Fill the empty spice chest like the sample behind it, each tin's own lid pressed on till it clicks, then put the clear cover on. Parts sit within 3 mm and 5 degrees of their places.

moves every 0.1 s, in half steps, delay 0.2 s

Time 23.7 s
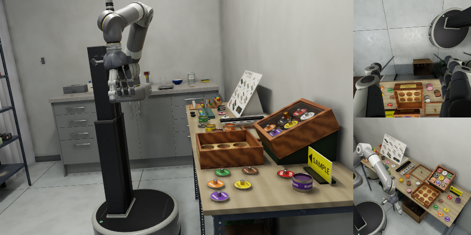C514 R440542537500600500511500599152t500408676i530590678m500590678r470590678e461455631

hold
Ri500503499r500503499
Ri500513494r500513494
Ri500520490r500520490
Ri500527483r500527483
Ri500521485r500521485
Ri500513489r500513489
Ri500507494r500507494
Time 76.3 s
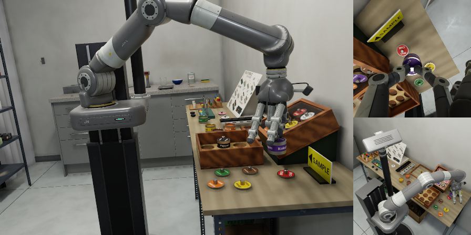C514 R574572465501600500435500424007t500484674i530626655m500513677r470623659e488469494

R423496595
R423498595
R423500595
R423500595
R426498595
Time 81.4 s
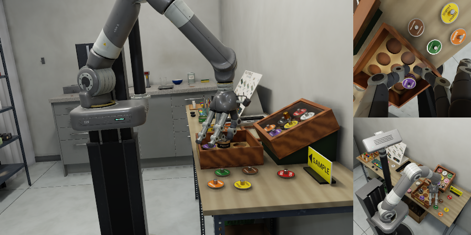C514 R547585498499600501420500440015t500480675i530620661m500518678r470619662e475450509

R548504433498514499500i500509492r500504497
R536506449498510499500m500501500
R522514472i500504496r500505496
R508520491r500505496
R501516498i500502498r500505496
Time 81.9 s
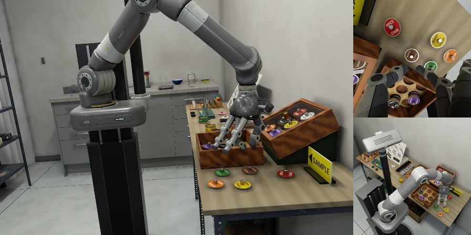C514 R558587482499600500413499450020t500477676i530623658m500521678r470619662e482458503

Ri500504496
hold
R499500502
Ri500503497
hold
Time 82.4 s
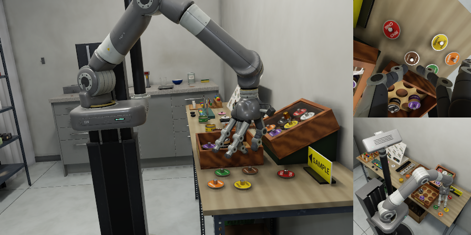C514 R559589481500600500413500450020t500477676i530622660m500521678r470624657e484460502

R500502500
R500516500
R502534501i500503497
R502552501
R499558502e519528485
R499548502i500503497
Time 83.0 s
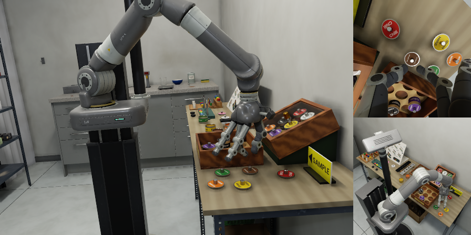C514 R559595482500600500413500450020t500477676i530621661m500521678r470625657e487463501

R500536500
R500524500
R499516502i500503497
R497510500
Rt500499500i500503497
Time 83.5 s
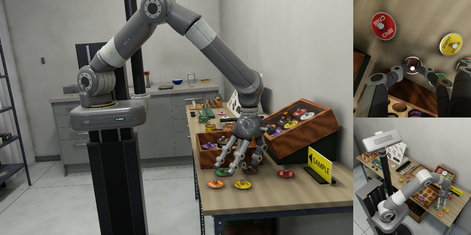C514 R559605482500600500413500450020t500477676i530619662m500521678r470625657e490468499

R499504502500500500500i500507494
Rt500499500
Rt500503500m500496500
R500500500t500504500m500495500
R500498500
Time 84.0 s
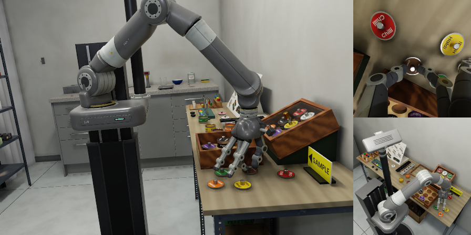C514 R559606482500600500413500450020t500477676i530622660m500521678r470625657e490468499

Rt500504500m500495500
Rt500504500m500498500
Rt500499500
Rt500510496i500498502m500483493r500497503
Rt500520491i500495505m500467483r500493506
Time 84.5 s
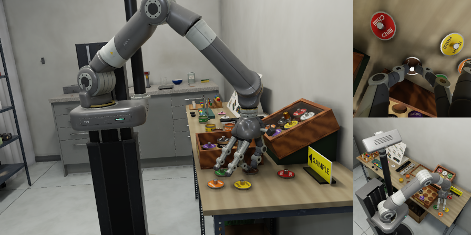C514 R559606482500600500413500450011t500482676i530625657m500516679r470625657e490468499

Rt500528485i500491508m500458474r500493506
Ri500492507m500460475r500492506
Rt500528486i500492506m500459475r500492506
R497496500i500492506r500492506
R497484500r500492505
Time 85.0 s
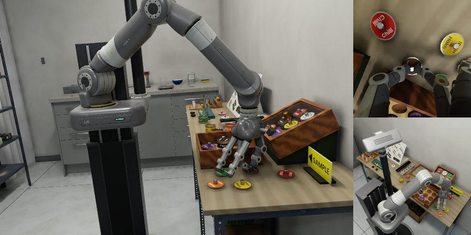C514 R559606482500600500413500450007t500484675i530617664m500513677r470617663e490468499

R500464500500498500500i500498501r500492505
R499434502500486500500r500493504
R495410506500472500500r500493504
R484396515500458500500i500497502r500494503
R474398527500448500500i500495503r500495502
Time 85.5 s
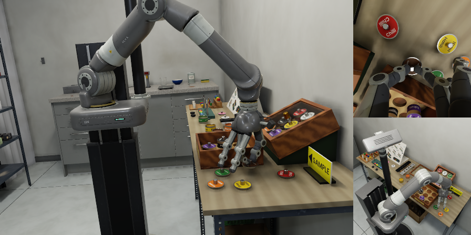C514 R559598482500600500416500446007t500484675i530608670m500514677r470605671e486463500

R462424544502444501500r500496502
R450454560500442503500i500498501r500496502
R447480579500436503500i500498501r500496502
R451494593500432500500
R464500599500430500500
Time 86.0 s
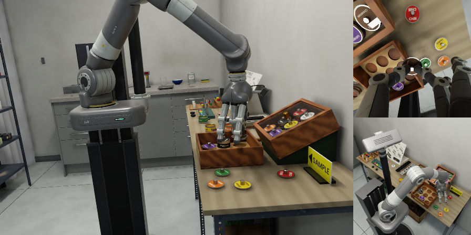C514 R550575492501600500451500413007t500484675i530603673m500514677r470597675e471448505

R477500602500430503500i500498501m500459474
R486500604500430503500e499496513
R490500603502430501500
R494500601502432501500
R499500605502430501500i500498501
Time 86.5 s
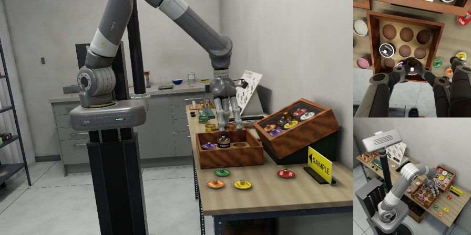C514 R542574519500600499516499401007t500484675i530601674m500514677r470595677e465443511

R501500609500430500500
R499500611500432500500
R500500616502432501500
R504500617503434500500
R506500612501442498500
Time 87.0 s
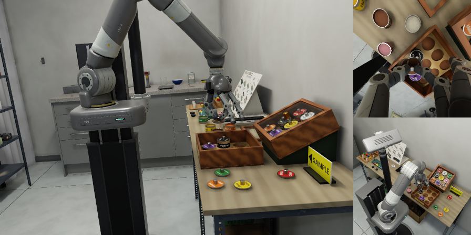C514 R541575548500600499574499433006t500484675i530599675m500514677r470595677e470445516

R507500602500452500500
R507502583500466500500
R507506565501478498500
R505514536501488498500
R499522513
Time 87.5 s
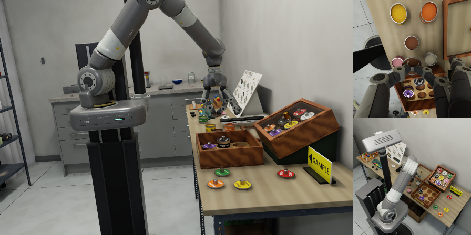C514 R543575577500600499597500477006t500484675i530599675m500514677r470595677e481451525

R500516500
R501506498
hold
hold
Ri500509494r500509495
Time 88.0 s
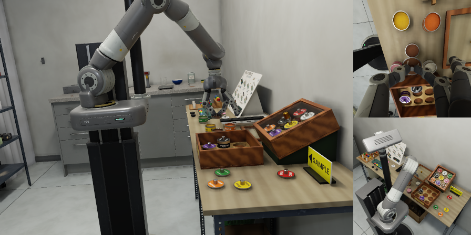C514 R544578582500600500598500483006t500484675i530599675m500514677r470595677e484453527

Ri500516490r500517490
R497500500i500517489r500517490
Ri500516488r500516489
Ri500513489r500514489
Rr500511491
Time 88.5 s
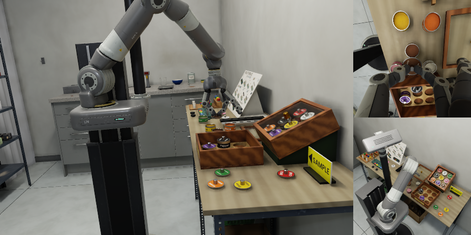C514 R544579582500600500598500482006t500484675i530615665m500514677r470611667e484453527

hold
hold
hold
R500516506
R502534513
R505546525
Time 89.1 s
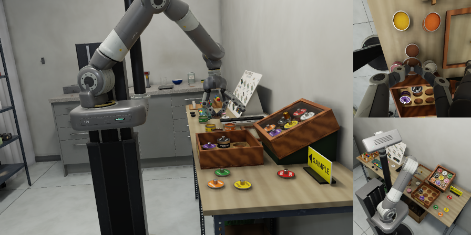C514 R544579582500600500598499482006t500484675i530626656m500514677r470623657e484453527

R505552531
R503552524
R501546511e526530507
R499532504e517520499
R499520502e510512501
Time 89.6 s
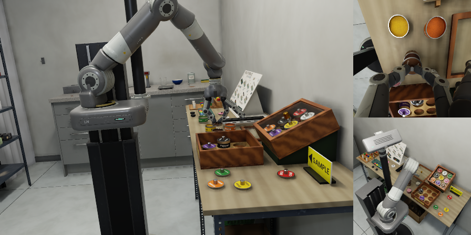C514 R545591588500600500598500483006t500484675i530626655m500514677r470624657e491461532

R500514500e506506502
R500512500
R500508500
hold
hold
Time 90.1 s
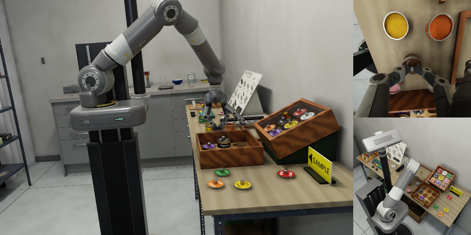C514 R545597588500600500598500482006t500484675i530626655m500514677r470624657e495464532

R500512500r500502499
R500520500
R500526500r500502499
R500530500
R500532500
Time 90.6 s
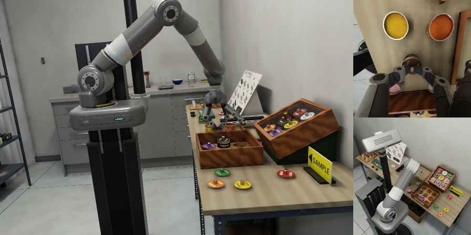C514 R545597588501600500598499482006t500484674i530626655m500514677r470626656e495465532

R500530500500500500500
R500522500
R500514500
R500508500
R500502500
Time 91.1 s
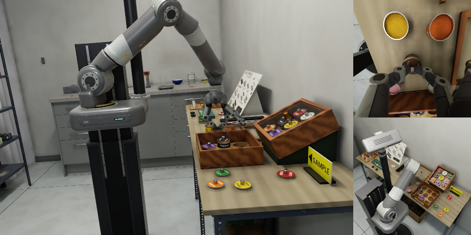C514 R545598588500600500598500482006t500484674i530626655m500514677r470626656e495465532

hold
hold
R500500500
R498494499
R498476499
R498454496
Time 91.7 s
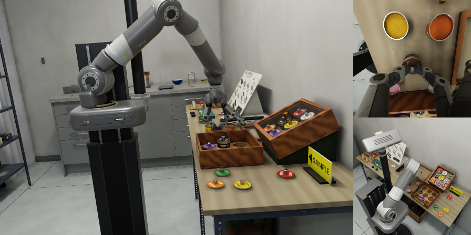C514 R545597588500600500598500482006t500484674i530626655m500514677r470626656e495465532

R497432485500504500500
R493416468500510500500
R486420440500514500500
R483432413500518500500
R479452397500520503500
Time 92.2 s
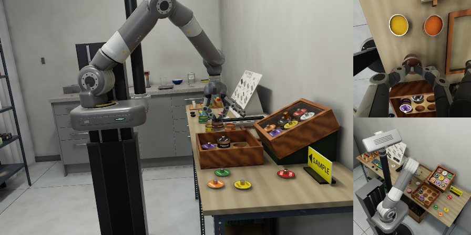C514 R544583585501600500598499479006t500484675i530626655m500514677r470626656e487456528

R477468390500522503500
R476482387499522502500
R476490384499522502500
R476496381499524502500
R478500382500522500500
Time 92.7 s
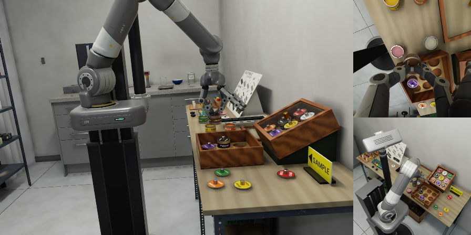C514 R538571557501600500592499461006t500484675i530626655m500514677r470626656e469443517

R476500384500520500500
R476500387499520502500
R479500397499518502500e471496472
R479500408499514502500
R483502422499510502500
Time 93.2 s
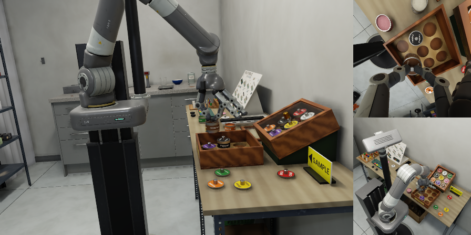C514 R532571525501600501582500443006t500484675i530626655m500514677r470626656e457439510

R487508441500506500500
R493516468
R498520490
R500514500497500500500
R499506502
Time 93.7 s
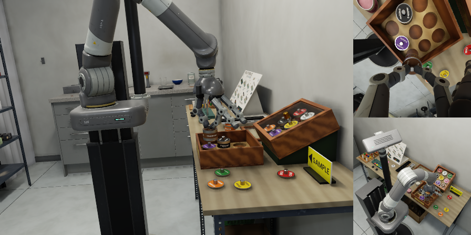C514 R528573507500600501577500436006t500484675i530626655m500514677r470626656e453439504

hold
R500500500
hold
hold
hold
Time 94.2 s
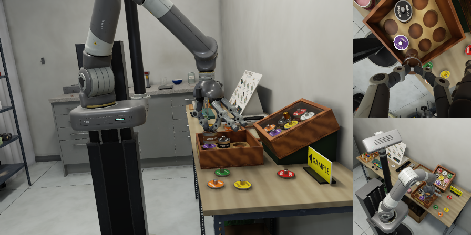C514 R527575507500600500577500436006t500484675i530626655m500514677r470626656e454440504

R500516500
R500536500
R500552500
R500560500
R499556502
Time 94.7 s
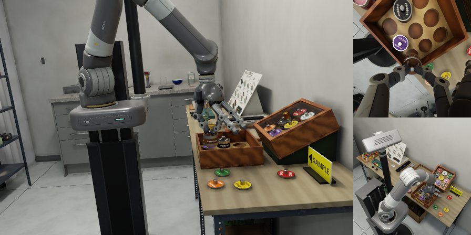C514 R528579507500600500577500436006t500484675i530626655m500514677r470626656e456441502

R499546502
R500534500
R500524500500500500500
R500518500
R500514500
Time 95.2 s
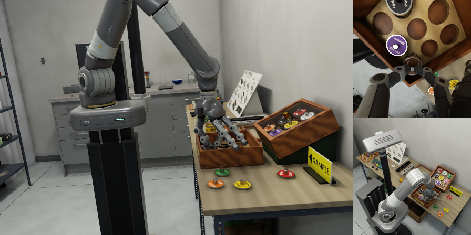C514 R528593507500600500577500436006t500484675i530626655m500514677r470626656e466447499

R500508500
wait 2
R500502500t500514494m500477489
R500500500t500501500m500499500
R500498500t500498500m500501500
Rt500497500m500502500
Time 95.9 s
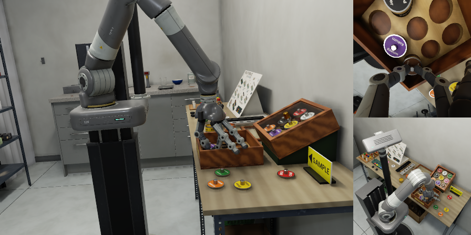C514 R528596507500600500577500436008t500483675i530626655m500515677r470626656e468449498

R500496500t500497499m500503499
R500494500t500493500m500507500r500499500
Rt500493500i500499501m500507500
Rt500495501
Rt500497501r500504496
Rm500501501r500503497
